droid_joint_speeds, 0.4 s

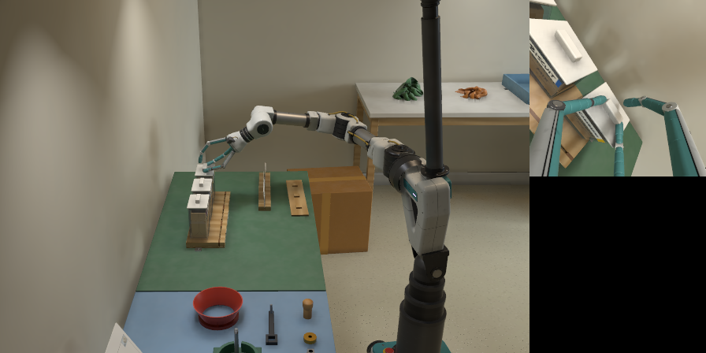R joints 98 81 -79 83 -103 47 -105, 741 -568 181, 80 -11 -59, 16 -91 39, 43, tips 0 -30 199, 16 9 197, -28 20 200. Torso joints 237. Base. Camera 808 1618 1156, -13 -89 -43, -99 14 0

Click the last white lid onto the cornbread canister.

[-0.09, -0.01, -0.03, -0.03, 0.02, -0.11, 0.00, 0.85, 0.000, 0.000, 0.000, 0.000, 0.000, 0.000, 0.006, 0.009, 0.002, -0.001, 0.000, 0.000, 0.000]
